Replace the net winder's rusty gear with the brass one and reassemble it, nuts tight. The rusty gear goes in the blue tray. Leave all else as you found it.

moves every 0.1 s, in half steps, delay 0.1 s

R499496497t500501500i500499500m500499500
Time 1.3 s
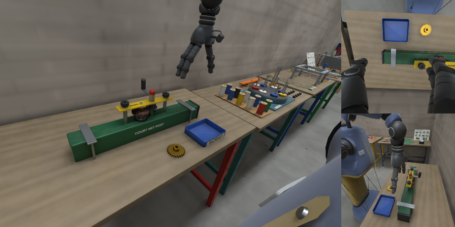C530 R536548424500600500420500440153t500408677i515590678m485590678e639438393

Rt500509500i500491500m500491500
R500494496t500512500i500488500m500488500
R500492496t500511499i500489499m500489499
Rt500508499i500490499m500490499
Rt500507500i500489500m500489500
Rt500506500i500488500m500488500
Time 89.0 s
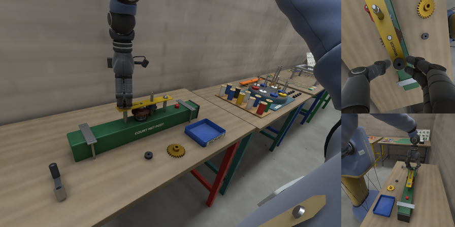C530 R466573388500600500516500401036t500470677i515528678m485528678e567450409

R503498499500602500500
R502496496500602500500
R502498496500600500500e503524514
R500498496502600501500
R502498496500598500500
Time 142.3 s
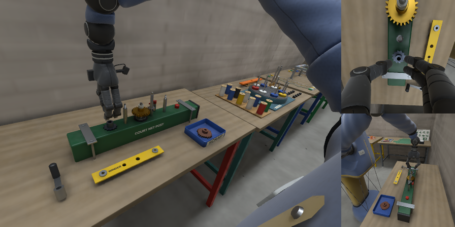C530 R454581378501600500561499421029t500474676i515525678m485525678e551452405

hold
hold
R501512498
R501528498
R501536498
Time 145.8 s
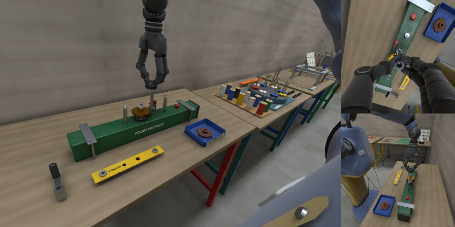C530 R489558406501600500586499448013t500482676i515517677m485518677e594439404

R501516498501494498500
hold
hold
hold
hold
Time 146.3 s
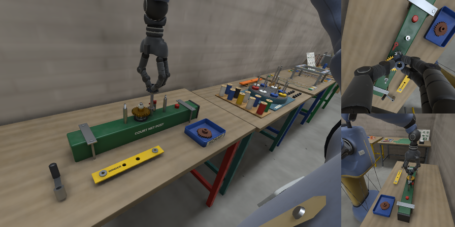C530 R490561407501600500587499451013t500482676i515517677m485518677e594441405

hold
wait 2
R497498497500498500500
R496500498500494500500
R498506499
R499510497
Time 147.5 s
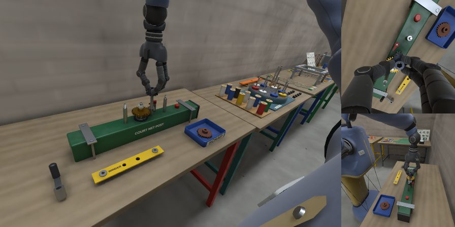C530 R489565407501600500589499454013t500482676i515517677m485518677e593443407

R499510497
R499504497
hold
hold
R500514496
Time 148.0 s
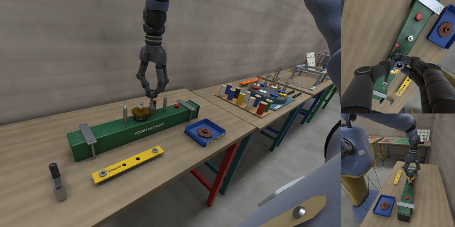C530 R489568407501600500589499454013t500482676i515517677m485518677e592444408

R499534497e493518512
R501548498e490526518
R499548497e492544529
R499540497e499552534
R499530497e501546529
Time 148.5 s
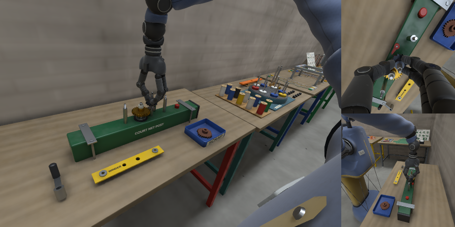C530 R489578407502600500589498454013t500482676i515517677m485518677e590449411

R501514498
hold
hold
Rt500509497i500492497m500492497
R499498497t500503499i500497499m500497499
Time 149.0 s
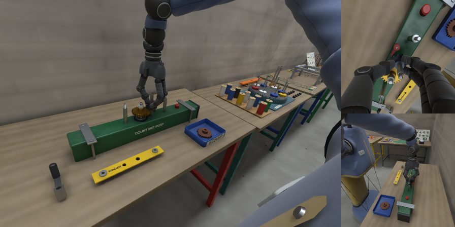C530 R489581407501600500589499454013t500482676i515517677m485518677e590455415

R499494497t500499500i500501500m500501500
R499480497t500498500i500502500m500502500
R499462497t500497500i500503500m500503500
R500442496t500496500i500504500m500504500
R500428496t500496500i500504500m500504500
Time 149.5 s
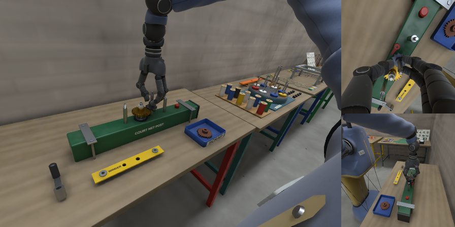C530 R489576407501600500589499454019t500479676i515520678m485521678e591453414

R499418487500502500500t500488500i500512500m500512500e513462475
R495418472500504500500t500487500i500513500m500512500
R488450441500510500500
R484494413501514498500
R482522399501514498500e461502501
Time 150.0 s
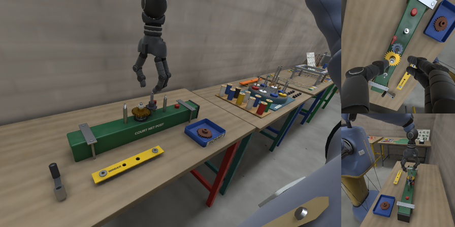C530 R488560399501600500586500449047t500465676i515534678m485534678e594444408

R481530396500514500500e458504502
R483530395500516500500e455508503
R482530397497516501500e449510502
R484532398497514501500
R483536400497514501500
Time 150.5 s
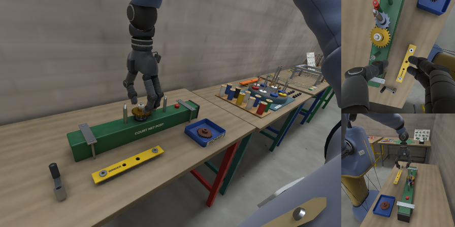C530 R483568373501600501578500438049t500464676i515535678m485535678e581444407

R483546406500516500500
R485558418500516500500
R488576434497514501500e433542511
R493586454497514501500e440552518
R497584475499514502500e452556521
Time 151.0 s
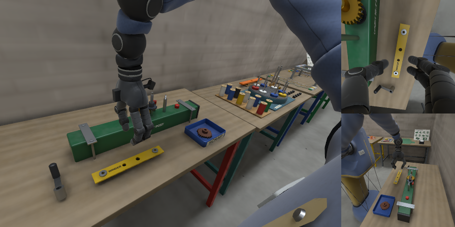C530 R480584352501600501569500428049t500464676i515535678m485535678e562450407

R498574488499514502500e467554523
R500558496499512502500
R501542498500508500500
R501522498
hold
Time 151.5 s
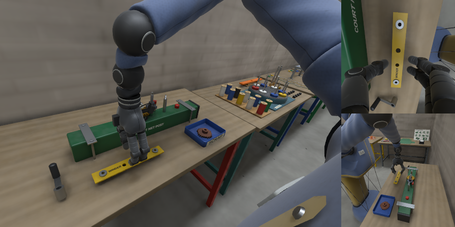C530 R479601350501600500561499421049t500464676i515535678m485535678e551462411

hold
hold
R499512497
R499528497
R499538497
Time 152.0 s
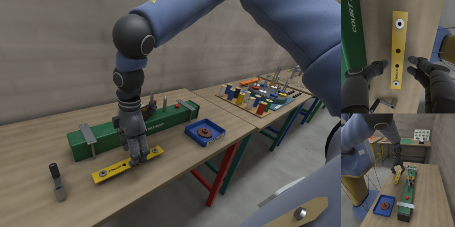C530 R479603350501600500561500421049t500464676i515535678m485535678e551463412

R500538500t500504500i500496500m500496500
R500532500i500495500e491522507
R499522497t500505500m500496500
R500510496t500504500i500495500m500496500
Rt500504500i500496500m500496500
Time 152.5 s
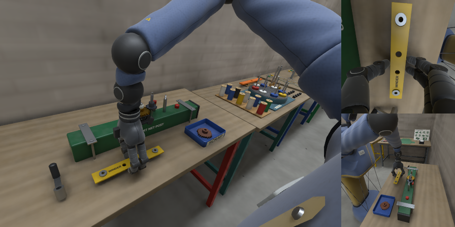C530 R479611350501600500562500421039t500469676i515530678m485530678e546469413

R501498498t500499500i500496500m500496500
Rt500502500i500498500m500499500
Rt500510497i500494498m500494498
Rt500517495i500489497m500490497
R499496497t500518494i500487496m500488496
R499484497t500518494i500486496m500487496
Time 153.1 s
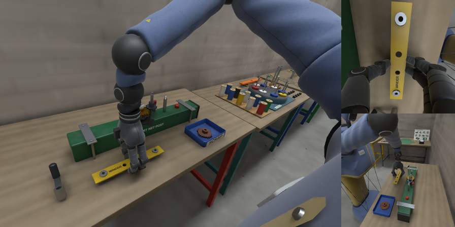C530 R479611350501600500561500421035t500471676i515528678m485528678e547470414

R499468497
R499448497
R500432496
R500416496e537448485
R499404497e543440481
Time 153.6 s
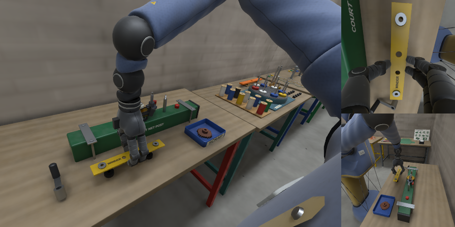C530 R479600350501600500561500421035t500471676i515528678m485528678e551464412

R499394497e549436477
R500388500e553438477
R502388512e561442478
R503394529e568450483
R506414559e571468491
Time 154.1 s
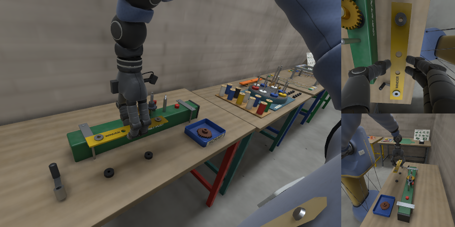C530 R480573352500600500562500421035t500471676i515528678m485528678e564447406

R506436583e571484502
R510460600e565500510
R510476604e557506513
R512484605e549510512
R510484604e544510510
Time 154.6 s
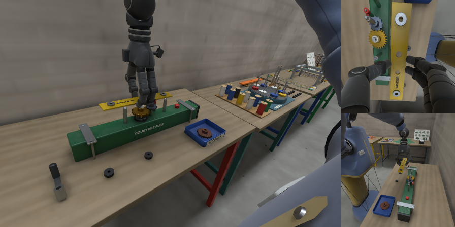C530 R482561376501600499562499421035t500471676i515528678m485528678e581443406

R509484597e534510508
R509490588e527510509
R507504570e515512511
R506518552e508516512
R502526527e499518513
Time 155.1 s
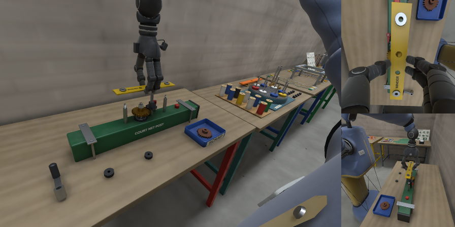C530 R485561400501600499562499421035t500471676i515528678m485528678e590446409

R499524508e495518511
R499514497e497512507
Re500506504
hold
hold
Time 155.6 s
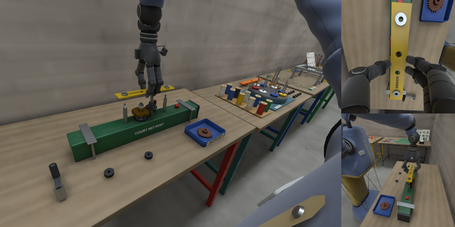C530 R485566402501600500561499421035t500471676i515528678m485528678e590448411

R499498497
R496500498501500498500
R496506498
R499510497
R501514498
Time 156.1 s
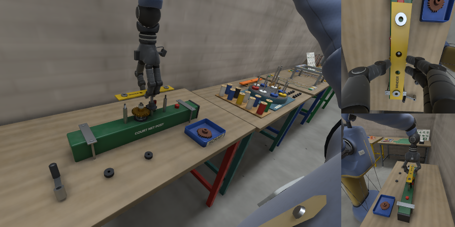C530 R485567402502600500562499421035t500471676i515528678m485528678e588449411

R501514498
R500514496
R500512496
R499506497
hold
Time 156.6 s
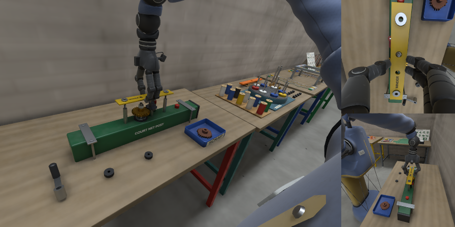C530 R485572402502600500562499421035t500471676i515528678m485528678e587451413

hold
R502494496
R502496496
R499510497e495506502
R499526497e489512506
R499530497
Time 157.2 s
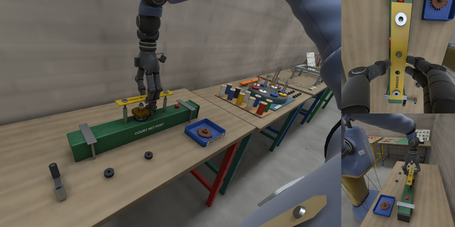C530 R485573402502600500561499421035t500471676i515528678m485528678e587452413

R499522497
R501510498
hold
hold
hold
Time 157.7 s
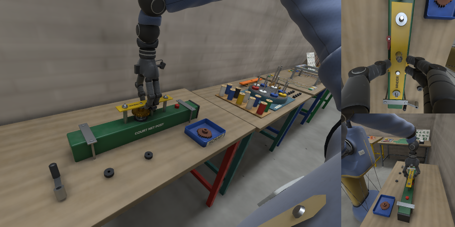C530 R485579403502600500561499421035t500471676i515528678m485528677e586455414

R500498496t500508498i500493498m500493499
Rt500499500i500499500m500499500
R499490497t500499500i500502500m500502500
R499474497t500498500i500503500m500503500
R499452497500498500500t500502500i500499500m500499500
R498434495500494500500t500504499i500496499m500496499
R493436475501482498500t500510497i500491498m500492498e499464476
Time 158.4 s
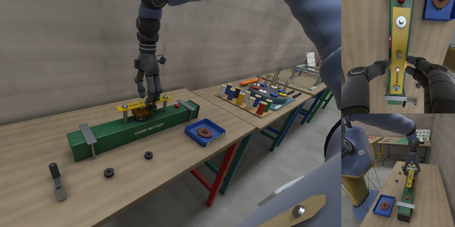C530 R485572403501600500562499422038t500470676i515530678m485530678e587452413

R483454443501468498500t500499500i500499500m500499500e480464474
R471480414500458500500i500502501m500502501e463474480
R468504402500454500500t500495502e451486488
R468518400498452499500e444494489
R469522398498454499500e439498490
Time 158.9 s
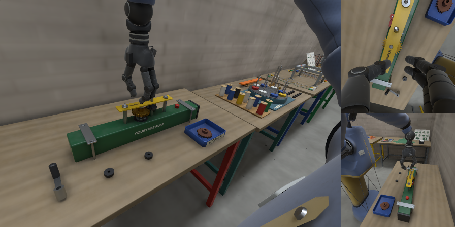C530 R479566385502600501584499446035t500470676i515528678m485528678e581444407

R466522399497454501500e437500489
R467522397497454501500e434500486
R467522397497454501500
R469522398500454500500
R469530404499454502500
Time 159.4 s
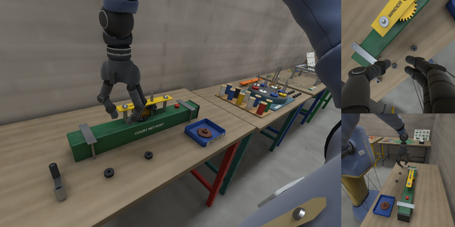C530 R470572359501600501599499486036t500470677i515528678m485528678e562442402

R471544410497454501500e423516483
R477562425497456501500e423526487
R483578447497456501500e428540496
R490586468497454501500
R496582483499454502500
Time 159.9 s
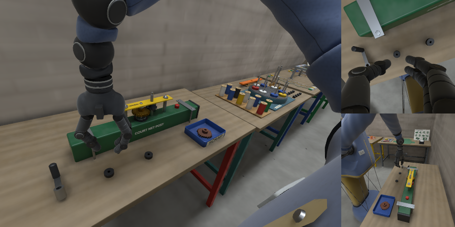C530 R464588340501600500596499527036t500470677i515528678m485528678e541446397

R499568493499462502500
R502552496500472500500
R501532498500484500500
hold
R499500497
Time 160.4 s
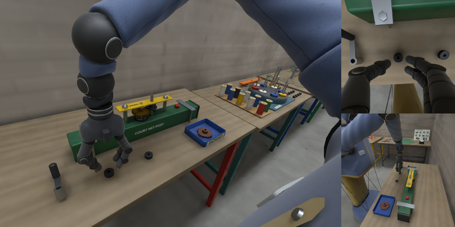C530 R464603339501600500586499552036t500470677i515528678m485528678e531456399

hold
hold
R498512499
R498526499e487518505
R498536499e482524506
R498538499t500504500i500496500m500496500e482526506
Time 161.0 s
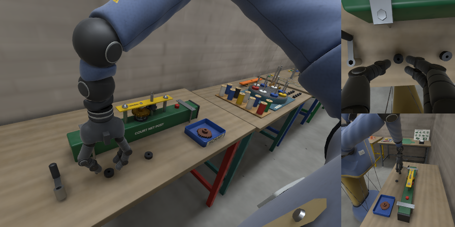C530 R464606339501600500586499551036t500470677i515528678m485528678e530458399

R498532499t500505500i500495500e488528508
R498522499t500505500i500495500m500495500e492522508
R501510498t500504500i500496500m500496500
R501502498t500503499m500499499
Rt500509497i500493498m500494498
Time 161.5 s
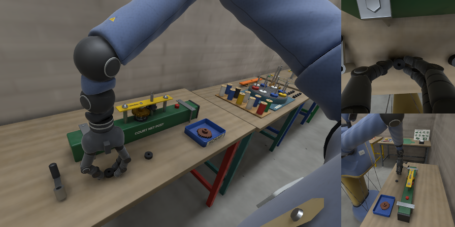C530 R463613339501600500586499551026t500475677i515523678m485523678e527463400

Rt500515495i500489496m500490497
R499496497500498500500t500516493i500487495m500488496
R499482497500494500500t500516494i500486495m500488496
R499464497500486500500
R502442496500472500500
